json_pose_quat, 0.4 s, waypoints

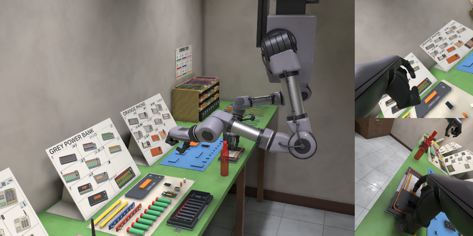R 224 -267 20, 0 0 -100, 29 96 0, 38, tips 15 9 114, 24 81 114, 5 44 74, -11 40 66, -27 37 59. L 428 230 203, 45 -21 -87, -79 36 -50, 10, tips 16 -29 108, 22 -64 110, 5 -43 74, -11 -40 66, -27 -37 59. Base. Camera 89 1575 758, 22 -93 -30, -97 -23 -2
{"right": {"position": [0.224, -0.267, 0.020], "rotation": [0.001, 0.148, 0.989, 0.000], "gripper": 0.038, "thumb": [0.015, 0.009, 0.114], "index": [0.024, 0.081, 0.114], "middle": [0.005, 0.044, 0.074], "ring": [-0.011, 0.040, 0.066], "little": [-0.027, 0.037, 0.059]}, "left": {"position": [0.428, 0.230, 0.203], "rotation": [0.138, -0.520, 0.814, -0.220], "gripper": 0.010, "thumb": [0.016, -0.029, 0.108], "index": [0.022, -0.064, 0.110], "middle": [0.005, -0.043, 0.074], "ring": [-0.011, -0.040, 0.066], "little": [-0.027, -0.037, 0.059]}, "base": [0.000, 0.000, 0.000]}

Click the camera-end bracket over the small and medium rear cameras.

{"right": {"position": [0.225, -0.267, 0.021], "rotation": [0.002, 0.152, 0.988, 0.001], "gripper": 0.035, "thumb": [0.016, 0.013, 0.111], "index": [0.024, 0.079, 0.112], "ring": [-0.011, 0.040, 0.065]}, "left": {"position": [0.428, 0.229, 0.203], "rotation": [0.135, -0.520, 0.814, -0.219], "gripper": 0.011, "thumb": [0.015, -0.027, 0.109], "index": [0.023, -0.064, 0.110], "ring": [-0.012, -0.040, 0.065], "little": [-0.027, -0.038, 0.059]}}
